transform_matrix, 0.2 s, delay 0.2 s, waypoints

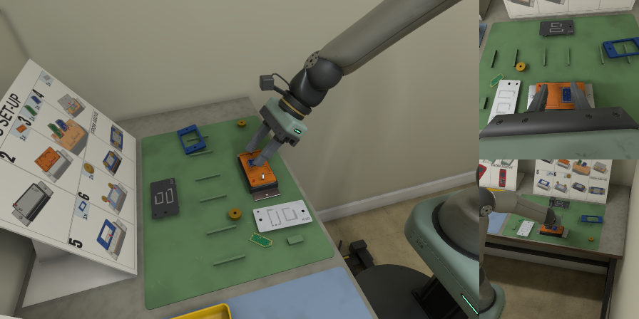R 459 -242 65, 66 5 -75, 6 -100 0, 42. Camera 596 238 498, -15 -73 -67, -97 26 -6
matrix: 0.751 0.064 0.657 0.459 0.046 -0.998 0.045 -0.242 0.659 -0.004 -0.753 0.065; gripper: 0.042

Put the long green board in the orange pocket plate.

matrix: 0.699 0.411 0.585 0.476 0.315 -0.911 0.264 -0.160 0.642 0.000 -0.767 0.081; gripper: 0.054
